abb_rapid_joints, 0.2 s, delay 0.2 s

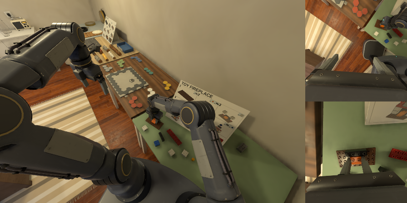R joints -41 82 5 59 -24 56 71, 447 209 29, 0 -1 -100, -21 -98 0, 30. L joints 25 -10 -1 91 -18 90 -28, 284 438 401, 0 0 -100, 0 -100 0, 110. Torso joints 554. Base. Camera 41 34 764, 59 27 -76, 42 -91 0
T_ROB_R: MoveAbsJ [-41.3,81.5,4.7,58.9,-23.9,56.1,70.8], vmax, fine, tool0;
T_ROB_R: g_MoveTo 30.4;
T_ROB_L: MoveAbsJ [25.2,-9.8,-1.1,90.9,-18.1,89.8,-27.7], vmax, fine, tool0;
T_ROB_L: g_MoveTo 110.0;
Set_torso [554.0];
Set_base [0.0,0.0,0.0];

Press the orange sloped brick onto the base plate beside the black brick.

T_ROB_R: MoveAbsJ [-41.4,80.6,4.6,59.9,-23.8,55.8,70.8], vmax, fine, tool0;
T_ROB_R: g_MoveTo 0.0;
T_ROB_L: MoveAbsJ [25.2,-10.0,-1.0,90.8,-18.1,90.0,-27.6], vmax, fine, tool0;
Set_base [0.2,0.0,0.0];
